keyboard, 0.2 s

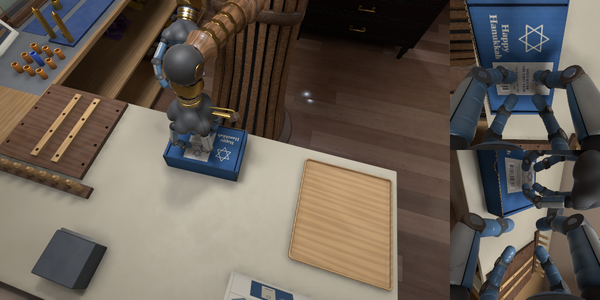R -154 572 539, -19 62 -76, -79 -56 -25, 57, tips 0 -38 179, 39 0 179, 0 39 179, -39 0 179. L -91 645 391, 0 100 -1, 51 -1 -86, 46, tips 0 33 179, 32 0 179, 0 -32 179, -32 0 179. Base. Camera 1555, -1 88 48, 100 2 0

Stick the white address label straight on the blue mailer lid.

R> a5 r2 w3 i1 x1 L> w2 z5
